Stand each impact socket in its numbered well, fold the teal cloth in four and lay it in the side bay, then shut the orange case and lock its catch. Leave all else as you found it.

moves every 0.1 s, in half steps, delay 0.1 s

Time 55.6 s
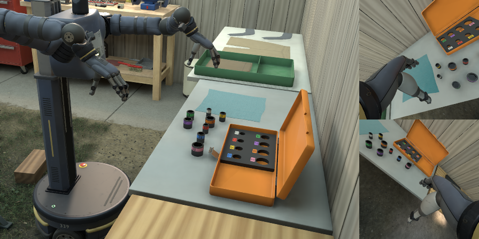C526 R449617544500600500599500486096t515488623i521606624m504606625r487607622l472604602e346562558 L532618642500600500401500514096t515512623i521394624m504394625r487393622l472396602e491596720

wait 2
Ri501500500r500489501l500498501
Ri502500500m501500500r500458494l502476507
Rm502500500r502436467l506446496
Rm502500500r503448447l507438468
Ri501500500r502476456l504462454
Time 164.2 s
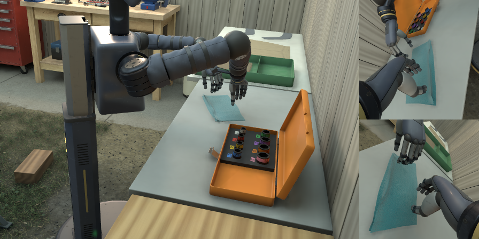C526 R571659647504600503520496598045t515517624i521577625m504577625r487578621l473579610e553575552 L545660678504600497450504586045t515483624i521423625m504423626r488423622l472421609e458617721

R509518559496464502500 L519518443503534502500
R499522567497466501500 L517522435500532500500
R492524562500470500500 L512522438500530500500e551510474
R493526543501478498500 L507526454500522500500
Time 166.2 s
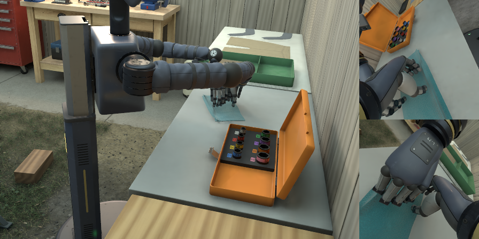C526 R572669664500600500483500599045t515517624i521577625m504577625r487578621l473579610e552604569 L550669661500600500483500599045t515483624i521423625m504423626r488423622l472421609e476623712

R498516499 L498514499
R498514499 L500514500
R500512500 L500512500
L500508500
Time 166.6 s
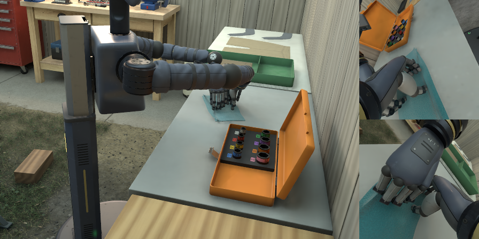C526 R571673664500600500483500598045t515517624i521577625m504577625r487578621l473579610e551605569 L549673660500600500483500599045t515483624i521423625m504423626r488423622l472421609e475624712

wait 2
Lt500499500m499499500
L500510500
Li500499501
Rt500505500i500496500m500497500r500496500l500497500 Lt500495500i500503500m500503500r500505500l500505500
Rm500496500r500495500 Li500504500m500504500
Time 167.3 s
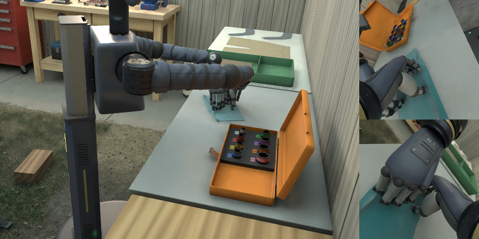C526 R571673664500600501483499599045t515516624i521577625m504577625r487578621l473579610e551605569 L549673660500600500483500599045t515484624i521424625m504424625r488423622l472421609e475624712

Ri500495500m500496500r500495500l500497500 Lt500495500i500505500m500504500r500505500l500505500
Rt500505500i500495500m500496500r500495500l500496500 Lt500495500m500504500r500505500l500505500
Rm500496500r500495500 L501510503i500505500m500504500r500505500l500505500
Rt500505500i500495500m500496500r500495500l500496500 L501510503t500495500i500505500m500504500r500505500l501505500
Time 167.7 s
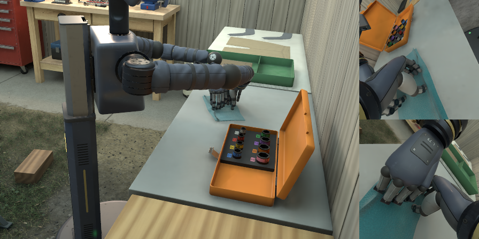C526 R571673664500600500483500599037t515519624i521571625m504572625r487571622l472574610e551605569 L549673660500600500483500599037t515480624i521427625m504428625r488430622l472428609e476624712

R500512500t500505500i500495500m500496501r500495500l500496500 Lt500495500i500505500m500504500r500505500l501505500
Rt500505500i500495500m500496501r500495500l500496500 Lt500495500i500505500m500504500r500505500l500505500
Rt500505500i500495500m500496500r500495500l500495500 Lt500494500i500505500m500504500r500505500l500505500
Rt500506500i500495500m500495500r500495500l500495500 Lt501494500i500506500m500504500r500506500l500505500
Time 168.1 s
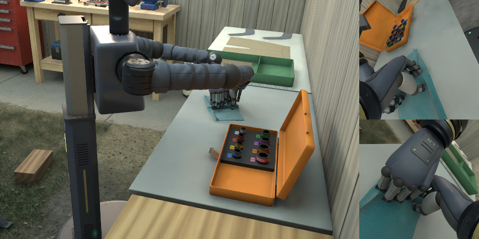C526 R571673664501600500483500599030t515522625i521566625m504567625r487565622l472569610e551605569 L549673660500600500483500599030t514477625i521432626m504433625r488436622l472435609e476624712

Rt500506500i500495500m500495500r500495500l500494500 Lt501494500i500506500m500505500r500506500l500505500
Rt501507500i500495500m500496500r500495500l500494500 Lt501493500i500506500r500506500l500505500
R500512500t501507500i500494500m500495500r500495500l500494500 Lt500493499i500506499m500505500r500506500l500505500
Rt501507500i500494500r500495500l500494500 Lt500493499i500506499m500505500r500506500l500505500
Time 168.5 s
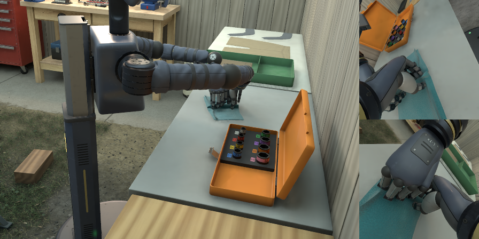C526 R571673664501600500483500599020t515526625i521561626m504561625r487559622l472562610e551605569 L549673660500600500483500599018t515472625i521438626m504439625r488443622l472441609e476624712

Rt500508499i500494499m500496500r500495500l500494500 Lt500493500i500506500r500506500l500505500
Rt500508499i500493499m500495500r500495500l500494500 Lm500505500r500506499l500505500
Rt500508499r500495500l500494500 Lt500499500i500505500m500505500r500506499l500505500
Ri500495500m500496501r500494500l501494499 Li500507499m500505500l500505500
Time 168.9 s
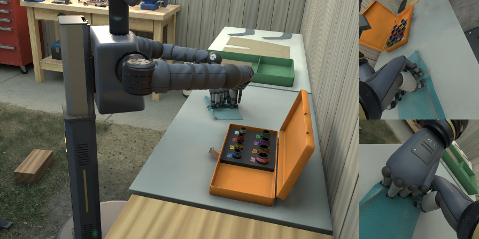C526 R571673664500600500483500599009t515532625i521555625m504556625r487553622l472556610e551605569 L549673660500600500483500599010t515468625i521443626m504443625r487449622l472446609e476624712

Rt500501500i500495500m500496501l501495499 Li500507499m500505500
Ri500494499m500495500 Li500507499m500506500
Ri500495499m500495500 Li500507498m500506499
Rt501510498i499494498m500499499 Lt501490498i500505498m501502499
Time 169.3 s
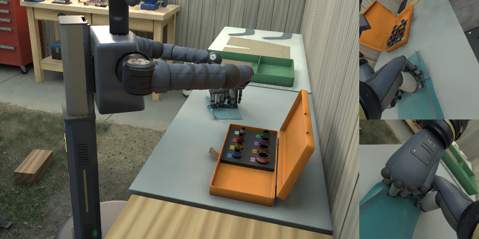C526 R571673664500600501483499598005t514531625i521551626m504551625r487548622l473549609e551605569 L550673660500600500483500599005t514470625i521449626m503450626r487453622l472451609e476624712

Rt503523493i498489496m500497498 Lt502478493i499509496m501504497
Rt504534487i498484493m501494496 Lt504467487i498514494m501507496
Rt505536485i498482492m501492496 Lt505467485i498516492m501508495
Rt506534485
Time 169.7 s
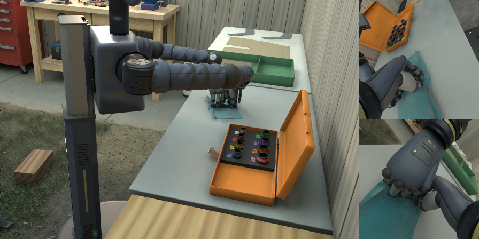C526 R571673664500600501483499598001t513534625i520549625m504551625r487547622l473549609e551605569 L550673660501600500483500599000t514466624i522451625m504450625r487453622l472451609e476624712

R504510498 L499508502t505468485i497516492m501509495
R503500499t505534484i498482491m500491495 L499496502t505468486m500509496
R503486499m500490495 L499484502
R503472499 L499472502
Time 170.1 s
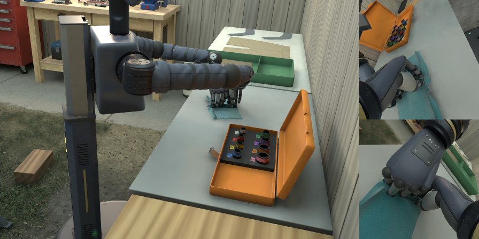C526 R571673664500600500483500598000t513535625i521549625m503551625r487547622l473549609e551605569 L550672660500600500483500599000t514464624i521450625m505450625r487453622l472451609e476624712

R501464498 L497464501i498518492m500510495
R499464497 L497464501
R499472497 L498472499t505468485i498519491
R500486500t506533485 L500486500
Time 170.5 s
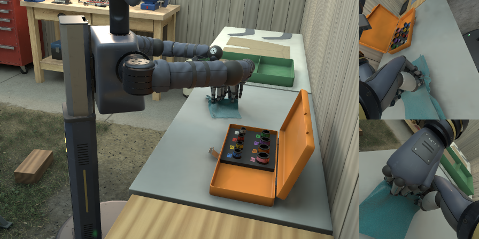C526 R571666664500600500483500598000t513536624i521550625m502551625r487547622l473549609e552601568 L549666660500600500483500599000t514464624i521450626m502450625r487453622l472451609e476621713

Li498519491m503510496
hold
R500500500
Lt505467485m502510495
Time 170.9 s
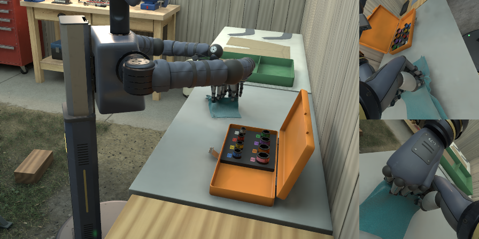C526 R571664664500600500483500598000t513536624i521550625m502551625r487547622l473549609e552600567 L549664660500600500483500599000t514464624i521450626m503451626r487453622l472451609e476621713

L501498498
R500484500 L500482500
R500460500e501472498 L500460500e501492503
R501438498e501458496 L498440499e506472506
R501426496 L498428496
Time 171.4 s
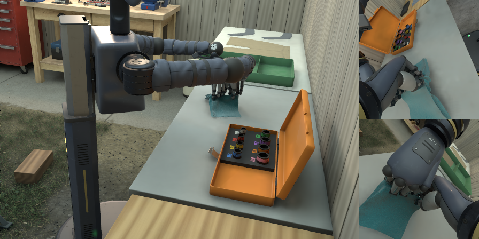C526 R571660664500600500483500598000t513536624i521550625m502551625r487547622l473549609e552597567 L550660660500600500483500599000t514464624i521450626m503451626r487453622l472451609e476620713

R504424486 L503424485500498500500
R509428472500498500500 L508428470500496500500
R515438457500494500500 L515436452500496500500
R521448444499494502500e508470452 L518446440500494500500
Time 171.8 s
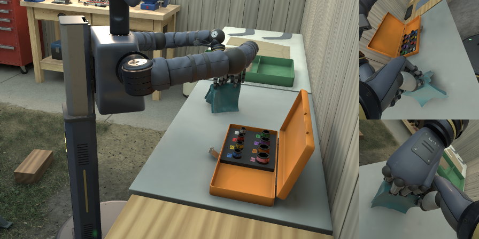C526 R572644661500600500482500598000t513536624i521550625m502551625r487547622l473549609e553588563 L550644657500600500482500598000t514464624i521450626m503451626r487453622l472451609e480612713

R521452440499494502500 L522454435500494500500
R520454438500492500500 L520454434500494500500e542468473
R520454438500492500500 L520454434500492500500e542470470
R520454441500494500500 L519454436500492500500e542476466
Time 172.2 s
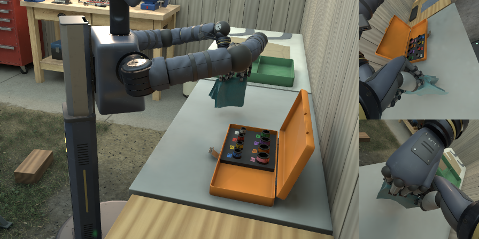C526 R576633648500600500477500597000t513536624i521550625m502551625r487547622l473549609e555583552 L555633643500600500478500597000t514464624i521450626m503451626r487453622l472451609e489607707

R516462451500494500500 L517462446e534476470
R513472463 L512472460498496499500
R507484478 L507486478
L502494494
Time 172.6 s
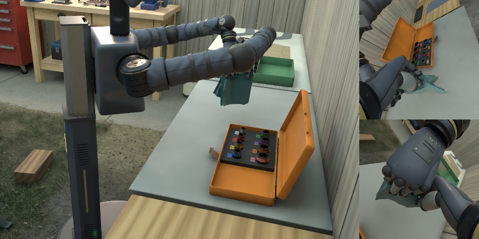C526 R580624637500600501473499596000t513536624i521550625m502551625r487547622l473549609e555580543 L559624631500600500473500596000t514464624i521450626m503451626r487453622l472451609e496601701

L499500502500500500500
hold
hold
L498500499
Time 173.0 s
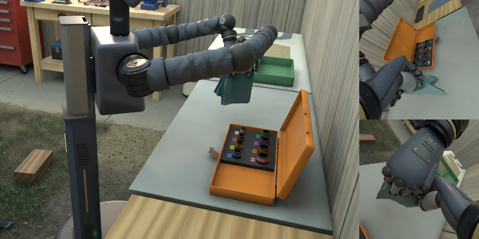C526 R580624636500600500473500596000t513536624i521550625m502551625r487547622l473549609e555580543 L559624630500600500473500596000t514464624i521450626m503451626r487453622l472451609e497601700

hold
hold
hold
hold
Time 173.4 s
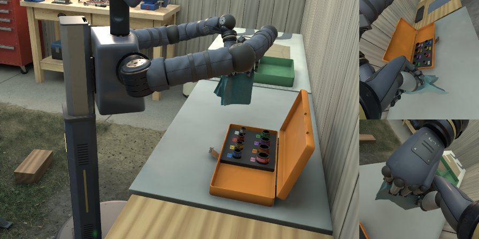C526 R580624636500600500473500596000t513536624i521550625m502551625r487547622l473549609e555580543 L559624630500600500473500596000t514464624i521450626m503451626r487453622l472451609e497601700

hold
hold
hold
B500500496
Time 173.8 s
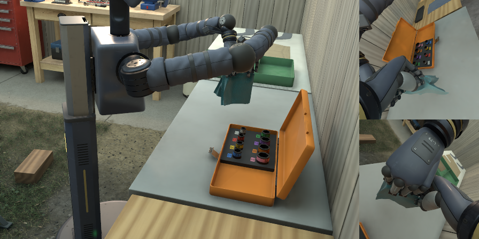C526 R580624636500600500473500596000t513536624i521550625m502551625r487547622l473549609e555580543 L559624630500600500473500596000t514464624i521450626m503451626r487453622l472451609e497601700

B500500487
B500500474
R503500495 L501500496 B500500462
B500500451
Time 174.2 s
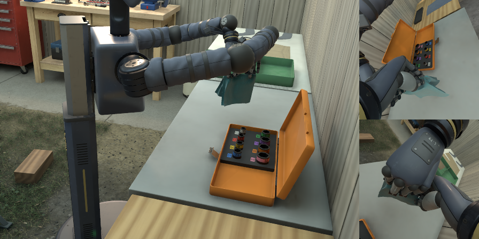C526 R582624631500600500477500597000t513536624i521550625m502551625r487547622l473549609e554580538 L561624626500600500477500597000t514464624i521450626m503451626r487453622l472451609e501601698

R501500496 L501500496 B500500441
R499498497 B500500434
R499498497 B500500429
L498498499 B500500427
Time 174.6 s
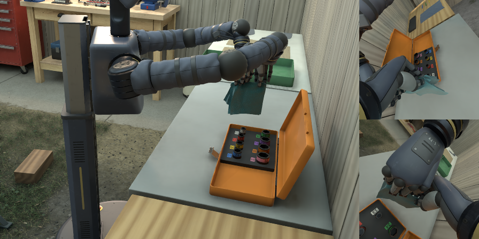C526 R588624605500600500494500600000t513536624i521550625m502551625r487547622l473549609e544580519 L566624604500600500494500600000t514464624i521450626m503451626r487453622l472451609e521601685

L498498499 B500500426
B500500427
B500500430
B500500437
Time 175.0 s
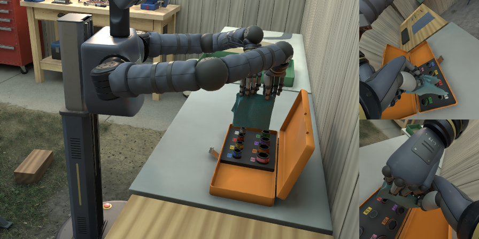C526 R589624571500600500517500599000t513536624i521550625m502551625r487547622l473549609e527580497 L567624575500600500517500599000t514464624i521450626m503451626r487453622l472451609e541601664

Rm503490495 B500500445
B500500454
R501500503 B500500465
L501500503 B500500477
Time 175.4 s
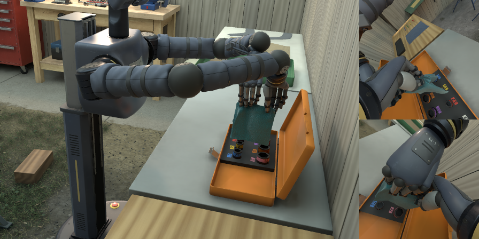C526 R585624547500600500533500595000t513536624i521550625m503551626r487547622l473549609e510580483 L564624554500600500532500595000t514464624i521450626m503451626r487453622l472451609e554601645

L499500504 B500500490
R502500504 L501500506
hold
hold
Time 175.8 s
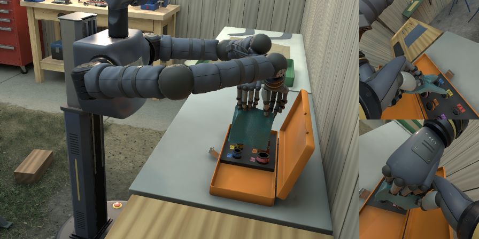C526 R582624539500600500538500592000t513536624i521550625m505552626r487547622l473549609e506580480 L562624547500600500538500593000t514464624i521450626m503451626r487453622l472451609e556601641

hold
hold
hold
hold
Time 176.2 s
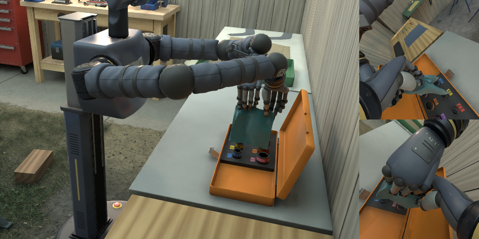C526 R583624539500600500538500593000t513536624i521550625m505552626r487547622l473549609e506580481 L562624548500600500538500593000t514464624i521450626m503451626r487453622l472451609e556601641

hold
hold
hold
hold
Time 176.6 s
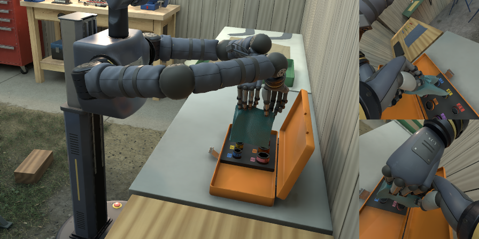C526 R583624539500600500538500593000t513536624i521550625m505552626r487547622l473549609e506580481 L562624548500600500538500593000t514464624i521450626m503451626r487453622l472451609e556601641

hold
hold
hold
hold
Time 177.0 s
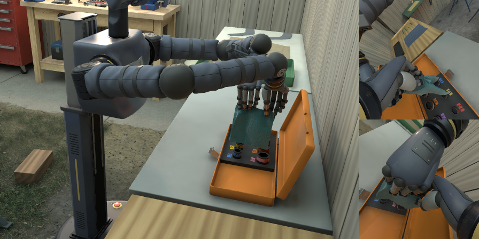C526 R583624539500600500538500593000t513536624i521550625m505552626r487547622l473549609e506580481 L562624548500600500538500593000t514464624i521450626m503451626r487453622l472451609e556601641

hold
hold
hold
hold
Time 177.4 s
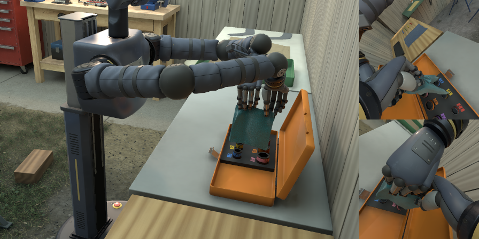C526 R583624539500600500538500592000t513536624i521550625m505552626r487547622l473549609e506580481 L562624548500600500538500593000t514464624i521450626m503451626r487453622l472451609e556601641

hold
hold
hold
hold
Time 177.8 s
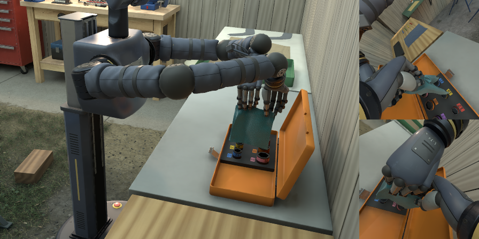C526 R583624539500600500538500592000t513536624i521550625m505552626r487547622l473549609e506580481 L562624548500600500538500593000t514464624i521450626m503451626r487453622l472451609e556601641

hold
hold
hold
hold
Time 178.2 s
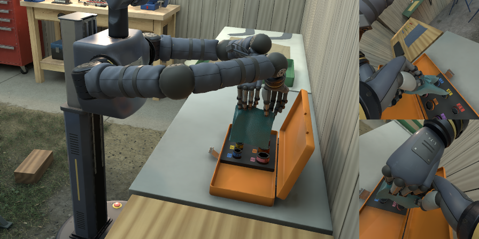C526 R583624539500600500538500592000t513536624i521550625m505552626r487547622l473549609e506580481 L562624548500600500538500593000t514464624i521450626m503451626r487453622l472451609e556601641

hold
hold
hold
hold
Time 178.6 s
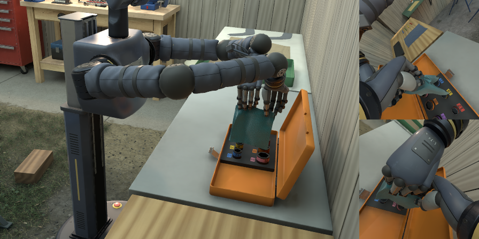C526 R583624539500600500538500592000t513536624i521550625m505552626r487547622l473549609e506580481 L562624548500600500538500593000t514464624i521450626m503451626r487453622l472451609e556601641

hold
hold
R502510504500492500500 L501512498500492500500
R506522506500484500500 L499524494500484500500
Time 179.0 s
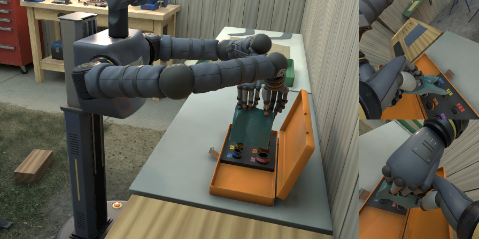C526 R583624539500600500537500593000t513536624i521550625m505552626r487547622l473549609e506580481 L562624548500600500537500593000t514464624i521450626m503451626r487453622l472451609e556601641

R505536496503480499500 L498538482500482500500
R500544478506482499500 L495544468500482500500
R491546456508490498500 L489546452
R485544439511496498500e472534455 L484544438500496500500
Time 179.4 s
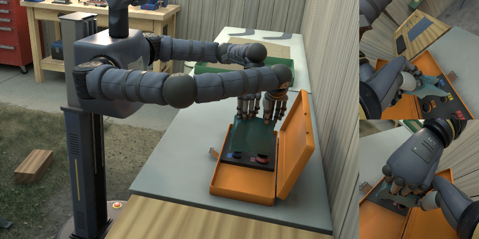C526 R583632537501600503525497597000t514536624i521550625m505552626r487547622l473549609e508587482 L562632543500600500525500597000t514464624i521450626m503451626r487453622l472451609e556604641

R482542433515500496500 L483544436
R484544434515500496500 L483544436
R485546437514500497500 L484546438
R485546437514500497500 L485546439e495512446
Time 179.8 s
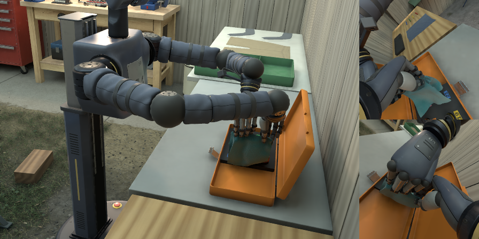C526 R580642523503599513524486596000t514536624i521550625m505552626r487547622l473549609e501596471 L558642529500600500524500597000t514464624i521450626m503451626r487453622l472451609e556609630

R485544439515500496500 L484546441
R486544442515500496500e471534476 L483544443
R486544445514500497500 L485544447
R488544446514500497500 L487544448
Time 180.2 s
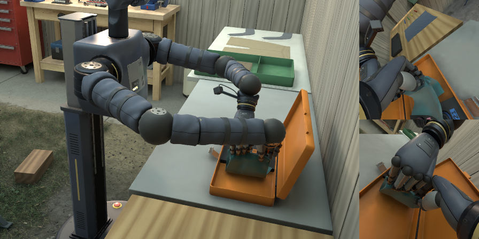C526 R576652510506597525523475594000t514536624i521550626m505552626r487547622l473549609e495605464 L555652516500600500524500597000t514464624i521450626m503451626r487453622l472451609e555612618

R489542452512500496500 L489544452
R488540456511500498500 L488540456
R489538459511500498500 L488538461
R490538464509500497500 L488538463
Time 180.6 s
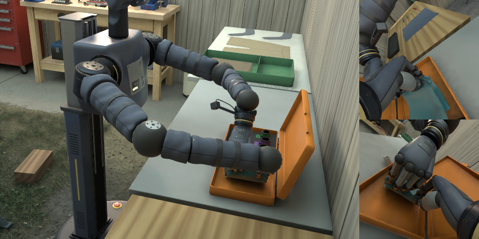C526 R574662500508594534523465591000t514536624i521550626m505552626r487547622l473549609e491613462 L553661506500600500524500597000t514464624i521450626m503451626r487453622l472451609e551617608

R492534468508500498500 L491534467
R495528472507500500500i498481491 L492528473e488502471
R497516483t504524490i499488494m500494496r500503500l499504501 L495516482t504476490i498512494m501505496r500497500l500496500e495492479
R499506494501498498500t502508497i500504500m499504498r500507500l499510501 L499504494t502492497i500498499m501494499r500489501l499489501
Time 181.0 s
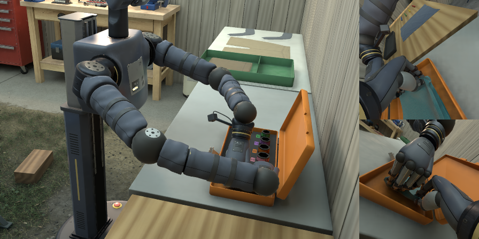C526 R572668493510591540523459588000t514536624i521550626m505552626r487547622l473549609e490619463 L551668499500600500524500597000t514464624i521450626m503451626r487452622l472451609e548619601

Rt501496499i499508499m499510499r500512501l499512500 Lt501504500i501488501m501489500r500486500l500488500
Rt501494500i500512500m499510500r501509499l500509500 Lt502507501i502488500m501488500l500488500
R499498502t501492501i500510499m500508500r500508499l500506500 L500500500t501509501i501489499m500491499r500494499l501494499
Ri500506500m500503500r500505500l501505500 Lt500504500i500496499m500496499l501496500
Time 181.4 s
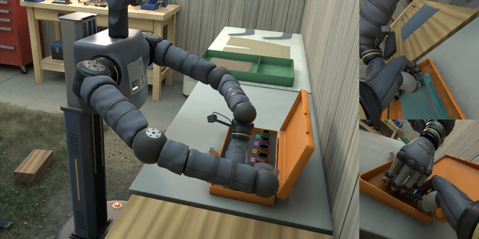C526 R572669493510591540522459589012t515533624i521560625m504562625r488558621l472561609e491619464 L551669499500600500524500597013t515467624i521439626m504439626r487439622l472438609e548618600

Rt500499500i500501500 Lt500501500i499500500m500499500
R500496500m500499500 L500496500m500501501
R499478494i500499500 L500478500t500495499i500499500m500499500r500503500l500503500
R496458488t500495500i500504500m500505500r500506500l500505500 L499456502t500493498i500500499m500501499
